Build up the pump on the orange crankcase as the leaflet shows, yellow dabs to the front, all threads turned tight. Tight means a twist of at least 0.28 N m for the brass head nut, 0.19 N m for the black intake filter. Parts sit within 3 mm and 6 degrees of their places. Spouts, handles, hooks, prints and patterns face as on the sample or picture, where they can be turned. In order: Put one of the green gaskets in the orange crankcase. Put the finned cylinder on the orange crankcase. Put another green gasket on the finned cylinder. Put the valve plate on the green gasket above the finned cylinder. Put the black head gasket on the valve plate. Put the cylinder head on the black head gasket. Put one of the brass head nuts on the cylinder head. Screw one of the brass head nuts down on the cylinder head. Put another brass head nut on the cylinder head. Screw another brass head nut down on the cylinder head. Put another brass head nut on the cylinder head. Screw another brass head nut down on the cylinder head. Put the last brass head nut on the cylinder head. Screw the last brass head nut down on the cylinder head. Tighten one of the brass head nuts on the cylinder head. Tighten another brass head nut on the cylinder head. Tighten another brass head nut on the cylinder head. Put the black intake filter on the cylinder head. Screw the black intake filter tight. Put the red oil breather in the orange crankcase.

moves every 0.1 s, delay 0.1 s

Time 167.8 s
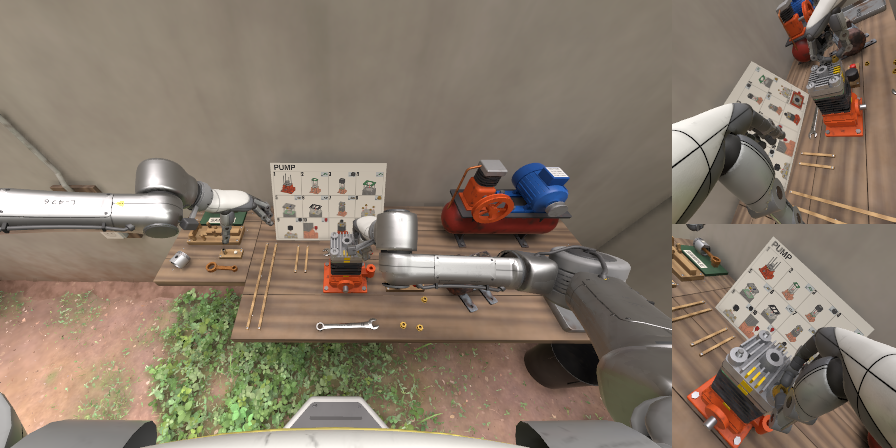C549 R517640348498600499486501599001t518539622i520564623m507548568r489546560e607601302 L441625353500600500421500439104t509510633i525389635m507387636r489387632e357542287 E500549

R500500498501510498500t501513495
Rt501513495
Rt501513495
R500500499500500500500t501508497i501492496
R500500499501500501500t500501500i500498500
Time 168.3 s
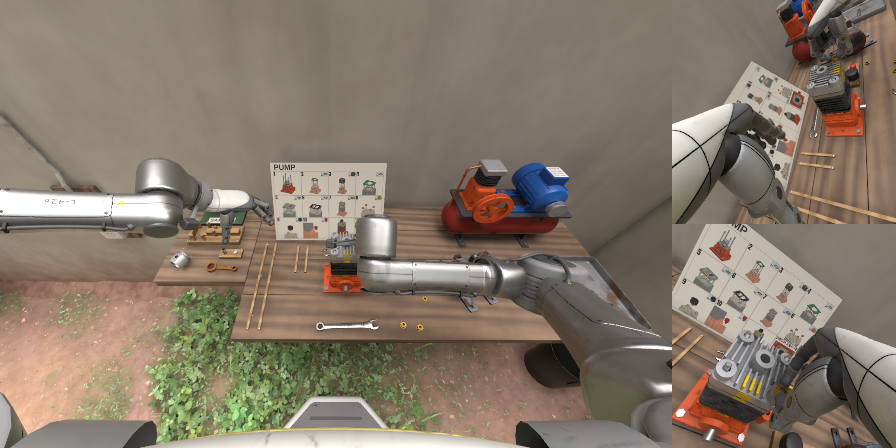C549 R517640348500600501511499599001t518539622i520564623m507548568r489547560e600606303 L441625353500600500421500439104t509510633i525389635m507387636r489387632e357542287 E500549

R500499499501498501500t500499500i500501500
R500497499501496501500
R500496499501486500500t500500499i500501499
R501497499501467500500t500499500e533473498
R502499500501451499500t500496500i500504500
